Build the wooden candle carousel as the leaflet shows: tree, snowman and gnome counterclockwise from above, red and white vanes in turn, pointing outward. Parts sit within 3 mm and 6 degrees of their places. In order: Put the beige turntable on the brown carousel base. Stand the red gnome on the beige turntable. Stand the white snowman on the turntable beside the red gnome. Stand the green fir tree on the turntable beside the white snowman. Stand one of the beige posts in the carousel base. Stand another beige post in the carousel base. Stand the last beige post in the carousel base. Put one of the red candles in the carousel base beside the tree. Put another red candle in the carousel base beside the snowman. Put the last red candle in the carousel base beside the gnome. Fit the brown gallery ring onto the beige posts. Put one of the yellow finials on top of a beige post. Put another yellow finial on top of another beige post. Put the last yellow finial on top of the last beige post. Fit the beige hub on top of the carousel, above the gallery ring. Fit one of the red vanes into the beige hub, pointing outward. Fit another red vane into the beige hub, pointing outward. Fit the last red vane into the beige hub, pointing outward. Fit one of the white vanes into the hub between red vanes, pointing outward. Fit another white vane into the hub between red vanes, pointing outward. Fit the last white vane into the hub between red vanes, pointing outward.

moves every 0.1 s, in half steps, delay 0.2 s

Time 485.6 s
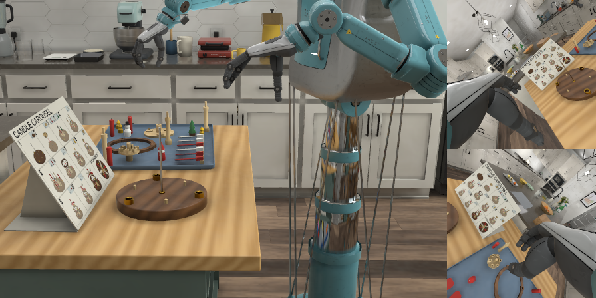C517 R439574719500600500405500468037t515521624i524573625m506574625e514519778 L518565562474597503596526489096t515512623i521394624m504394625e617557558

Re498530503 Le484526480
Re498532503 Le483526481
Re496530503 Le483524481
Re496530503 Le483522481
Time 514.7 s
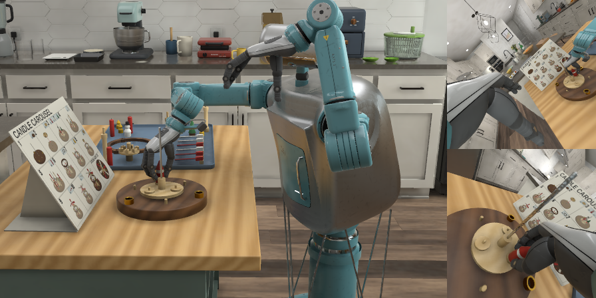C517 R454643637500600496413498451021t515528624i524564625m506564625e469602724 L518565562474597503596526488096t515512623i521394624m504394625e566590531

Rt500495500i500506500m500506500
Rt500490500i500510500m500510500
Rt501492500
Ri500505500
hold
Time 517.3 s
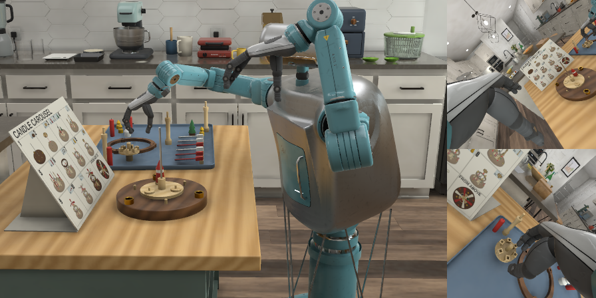C517 R425632728499600499400500509042t515518624i523575625m506575625e500599779 L518565562474597503596526488096t515512623i521394624m504394625e567590531

R462500625501526498500
R462498625500526500500
R462498625502524501500e501492503
R460500624502522501500
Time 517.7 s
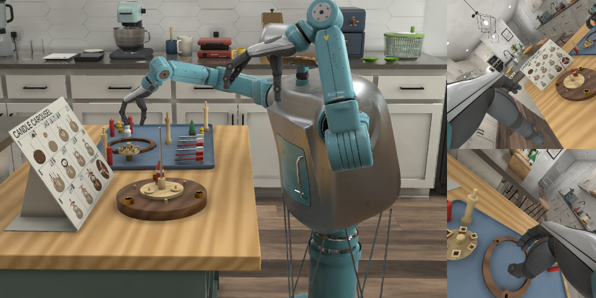C517 R417632751500600499404500527042t515518624i523575625m506575625e503599781 L518565562474597503596526488096t515512623i521394624m504394625e567590531

R460498620502522501500
R463502610503518499500
R469502597503514502500
R475508578503510502500
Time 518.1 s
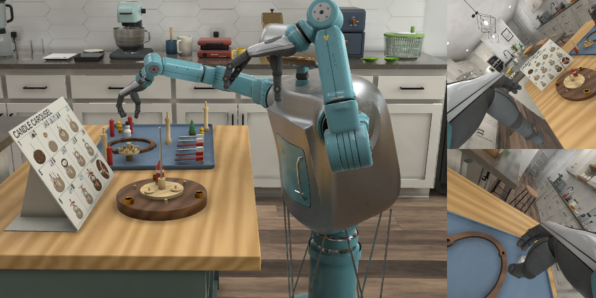C517 R408631781501600499410501544042t515518624i523575625m506575625e500598779 L518565562474597503596526488096t515512623i521394624m504394625e566590531

R481516558502508501500
R487524532
R494528510502502501500
R498520499
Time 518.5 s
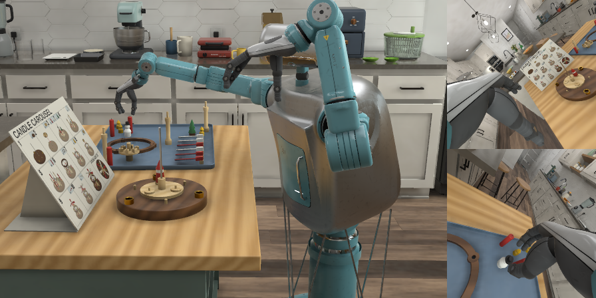C517 R403634796501600499414501551042t515518624i523575625m506575625e495598776 L518565562474597503596526488096t515512623i521394624m504394625e566590531

hold
R498500499
hold
hold
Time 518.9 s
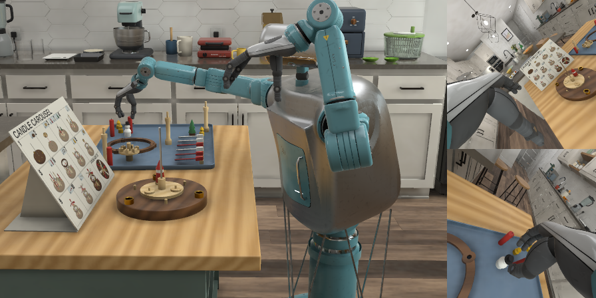C517 R403637797500600500414500551042t515518624i523575625m506575625e495599776 L518565562474597503596526488096t515512623i521394624m504394625e566590531

R499514497
R500530496
R501546498
R500552500
R500548500
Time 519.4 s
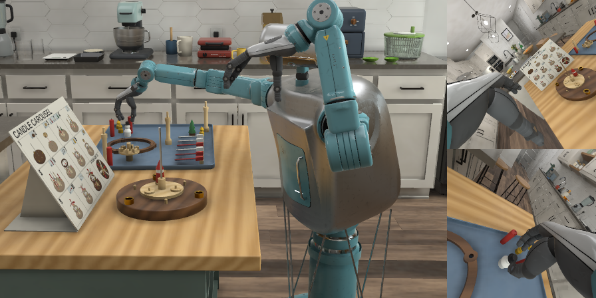C517 R403642796500600500414500551042t515518624i523575625m506575625e496600776 L518565562474597503596526488096t515512623i521394624m504394625e566590531

R500540500
R500530500
R500522500
hold
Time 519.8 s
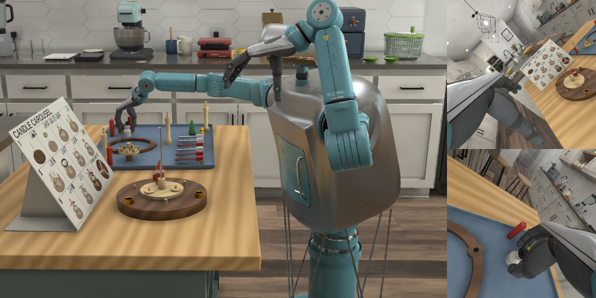C517 R403651796500600500414500551042t515518624i523575625m506575625e496603777 L518565562474597503596526488096t515512623i521394624m504394625e566590531

hold
R500500500
hold
Rt500503500i500497500m500497500
Rt500505500i500495500m500495500
Rt500505500i500495500m500495500
Rt500504500i500495500m500495500
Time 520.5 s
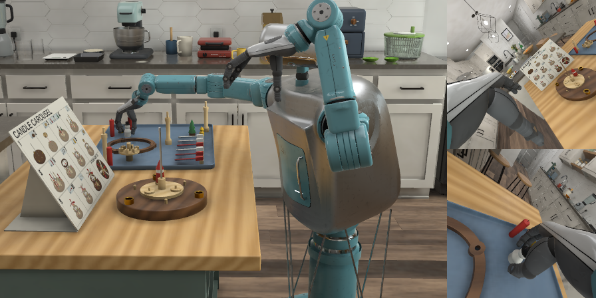C517 R402653796500600500414500551041t515519624i523575625m506574625e496604776 L518565562474597503596526488096t515512623i521394624m504394625e566590531

Rt500504500i500495500m500495500
Rt500504500i500495500m500495500
Rt500504500i500495500m500495500
Rt500499500i500495500m500499500
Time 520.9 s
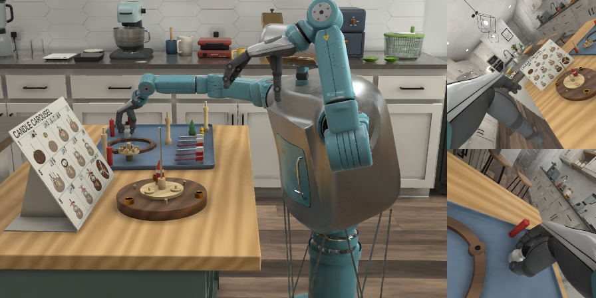C517 R402653796500600500414500551028t515525624i523568625m506568625e496604776 L518565562474597503596526488096t515512623i521394624m504394625e566590531

Rt500501500i500499500
Rt500507498i500498499m500497499
Rt501513497i500497498m500495498
Rt501510498
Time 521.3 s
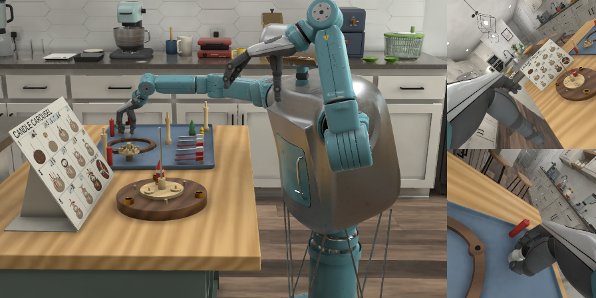C517 R402653796500600500414500551025t515525625i524564626m506566625e496604776 L518565562474597503596526488096t515512623i521394624m504394625e566590531

R500496500i499496499
R501478498
R504456489500498500500t500509498i499495499
R516450459500492500500
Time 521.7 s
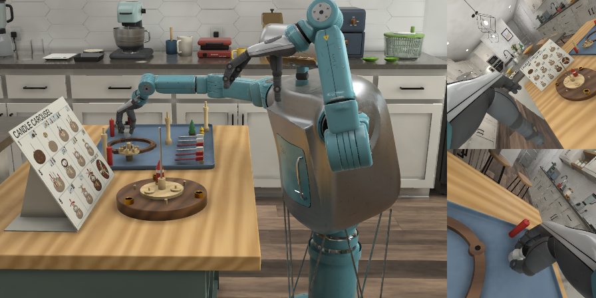C517 R403652796500600500414500551023t516527624i524565625m507565625e496604777 L518565562474597503596526488096t515512623i521394624m504394625e566590531

R528454426500486500500t500510498
R536458399500480500500m500495499
R540458387500478500500t501512497i499494499m500494498
R543460382498474499500t501513497
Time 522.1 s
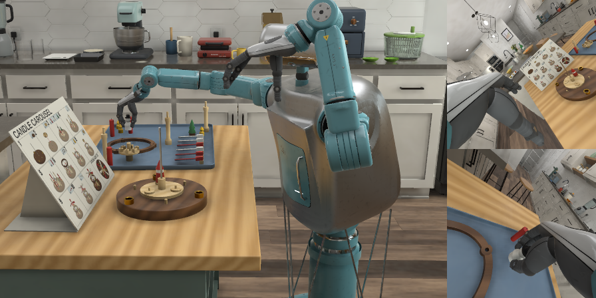C517 R407643785500600500410500545022t515527624i524564625m507565625e502601781 L518565562474597503596526488096t515512623i521394624m504394625e566590531

R541460381498472499500
R542462379499470497500i499494498e503488504
R542462379499470497500
R542462379498468499500
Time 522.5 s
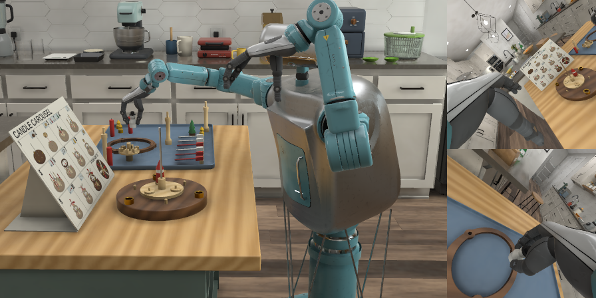C517 R415635764499600501404499529022t515528624i524564626m507565625e506600783 L518565562474597503596526488096t515512623i521394624m504394625e566590531

R542462379498466499500
R542462379499466497500
R542462379499466497500
R542462379498464499500e461482471
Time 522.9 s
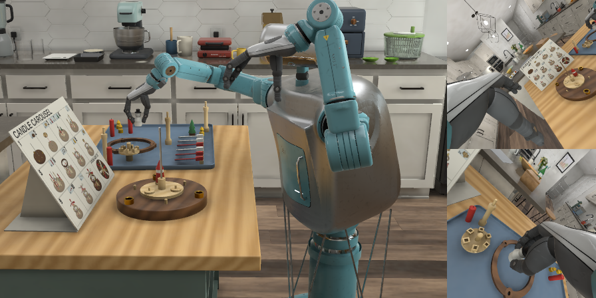C517 R424627738499600501400499507022t515527624i524564625m507565625e503598782 L518565562474597503596526488096t515512623i521394624m504394625e566590531

R541462381498464499500
R541460381498464499500
R541462381498464499500
R543462382501464498500
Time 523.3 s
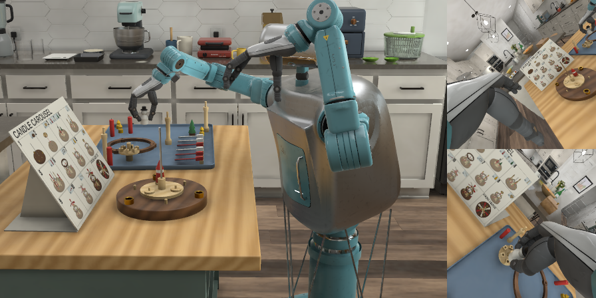C517 R435617710499600500403499478022t515527624i524564625m507565625e492594773 L518565562474597503596526488096t515512623i521394624m504394625e566590531

R543462382501464498500t502513497e448474437
R541460381498464499500e452468430
R540462383498466499500e456466423
R540462383500468500500
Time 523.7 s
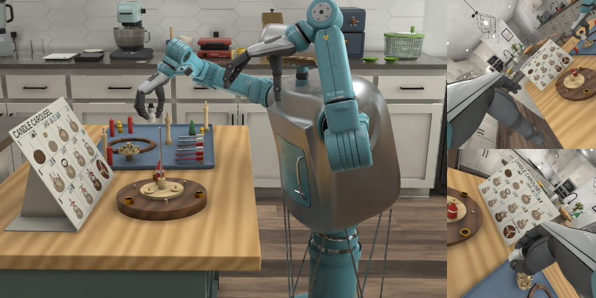C517 R444609685500600501412500453022t516528624i524564625m507565625e481589759 L518565562474597503596526488096t515512623i521394624m504394625e566590531

R543462382500468500500
R543464382498470499500
R541466381497470501500
R542474379497472501500e486472403
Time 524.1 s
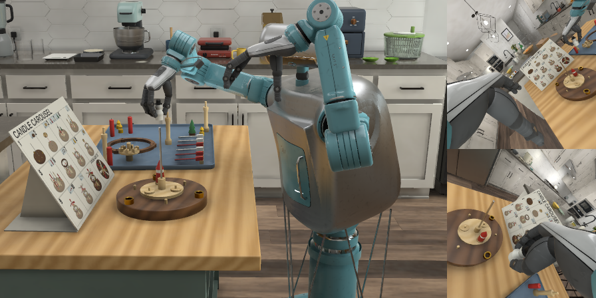C517 R453602662500600501424501435022t516528624i524564625m507565625e475584744 L518565562474597503596526488096t515512623i521394624m504394625e567590531

R544490380500474500500
R541522390500476500500
R533556404497478501500
R521592438497486501500
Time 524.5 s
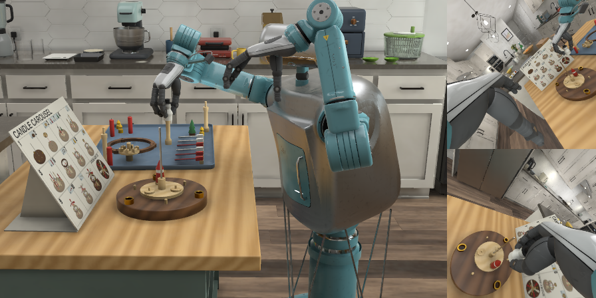C517 R463597634500600501441501419022t516528624i524564625m507565625e472578718 L518565562474597503596526488096t515512623i521394624m504394625e566590531

R509612471500492500500e488556493
R503612490e489556512
R501602498e491554516
R500586500e494548510
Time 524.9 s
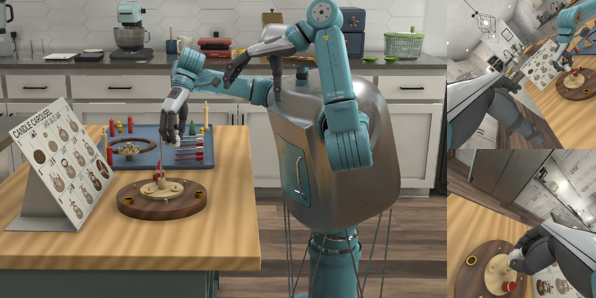C517 R467617622500600501449501414022t516528624i524564625m507565625e469589713 L518565562474597503596526488096t515512623i521394624m504394625e566590531

R499570502e497538510
R499552502
R499536502
R500518500
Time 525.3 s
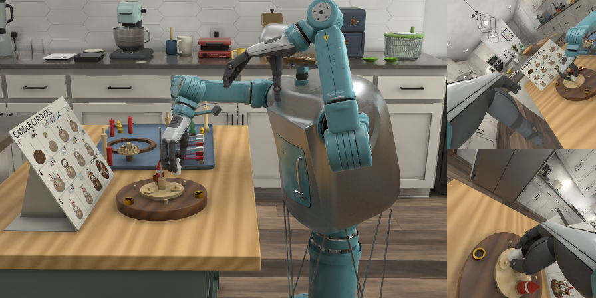C517 R468634622500600501449501414022t516528624i524564625m507565625e469597715 L518565562474597503596526488096t515512623i521394624m504394625e566590531

hold
hold
R500500500
R497502501
R496506503
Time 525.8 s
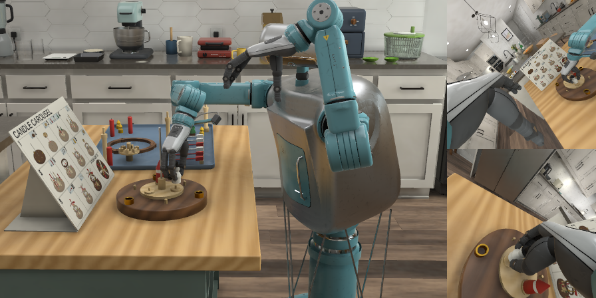C517 R467638622500600501449501414022t516528624i524564625m507565625e468599715 L518565562474597503596526488096t515512623i521394624m504394625e567590531

R496510503
R499510502
R500510500
R500510500
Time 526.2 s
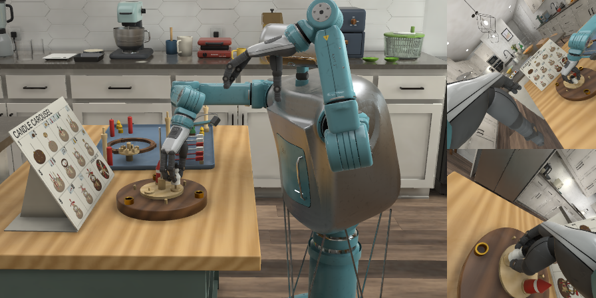C517 R467639623500600501449501414022t516528624i524564625m507565625e468600715 L518565562474597503596526488096t515512623i521394624m504394625e567590531

R500512500
R500512500
R500510500
R500510500
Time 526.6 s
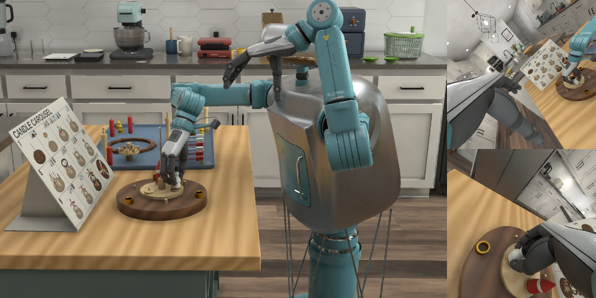C517 R467642623500600501449501414022t516528624i524564625m507565625e468601716 L518565562474597503596526488096t515512623i521394624m504394625e567590531

hold
hold
hold
Rt501506498i499497499m500497499
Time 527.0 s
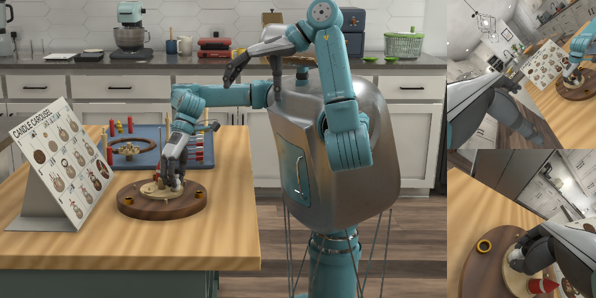C517 R467643623500600501449501414022t516528624i524564625m507565625e468602716 L518565562474597503596526488096t515512623i521394624m504394625e567590531

Rt500499500i500499500m500499500
Ri500501500m500501500
Rt500499500i500502500m500502500
Rt500499500i500503500m500503500
R500500500t500498500i500503500m500503500
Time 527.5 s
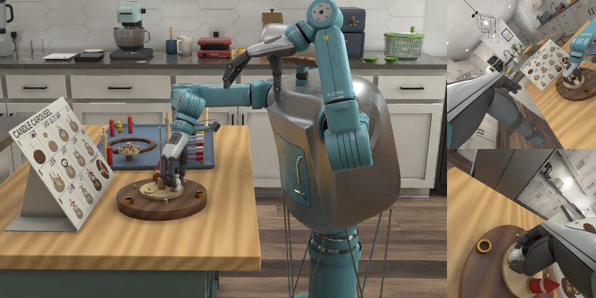C517 R467643623500600501449501414025t516526624i524565625m507566625e468602716 L518565562474597503596526488096t515512623i521394624m504394625e566590531

Rt500494500i500508500m500507500
hold
Rm500505500
hold
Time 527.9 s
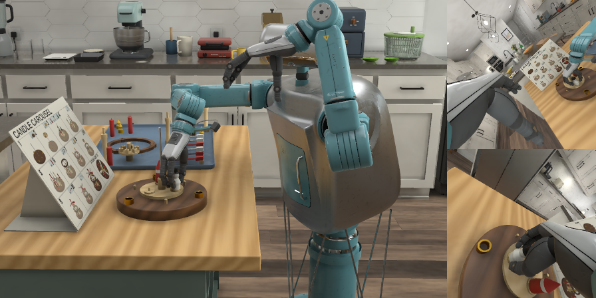C517 R467643623500600501449501414034t516522624i524571625m507571625e468602716 L518565562474597503596526488096t515512623i521394624m504394625e566590531

hold
hold
R500488500t499500500
R500464500
R500436500
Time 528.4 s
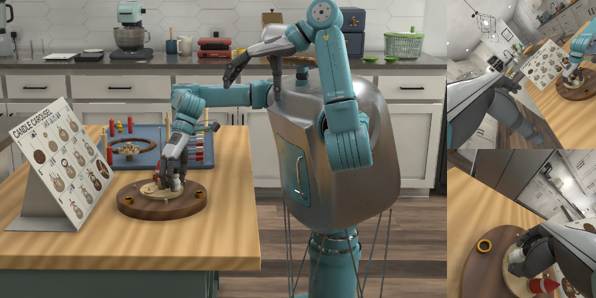C517 R467642623500600501449501414040t516519624i524574625m507575625e468602716 L518565562474597503596526488096t515512623i521394624m504394625e566590531

R500414500
R500396500e504440493
R500380500e509430489
R495376513e512432500
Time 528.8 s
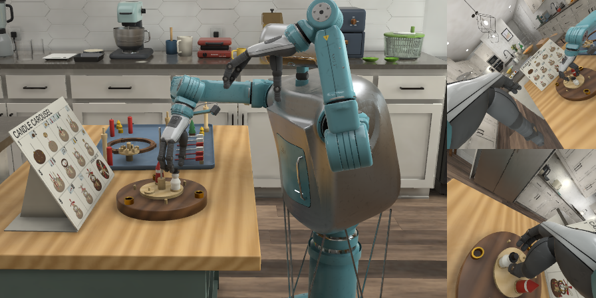C517 R467625623500600501449501414040t515519624i524574625m507575625e469592714 L518565562474597503596526488096t515512623i521394624m504394625e566590531

R487380532e513440518
R474402559
R462432589
R454464607
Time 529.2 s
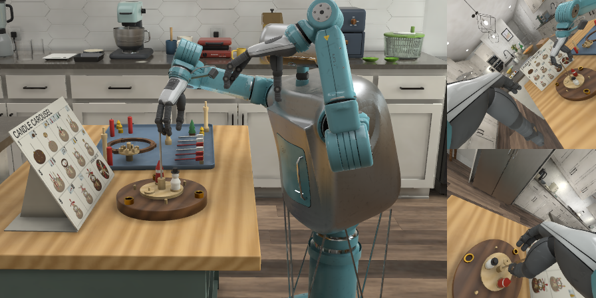C517 R465603627500600501449500414040t515519624i524574625m507575625e471582715 L518565562474597503596526488096t515512623i521394624m504394625e567590531

R451488617498500499500
R450506619
R448518618e521530594
R449522616e528524589
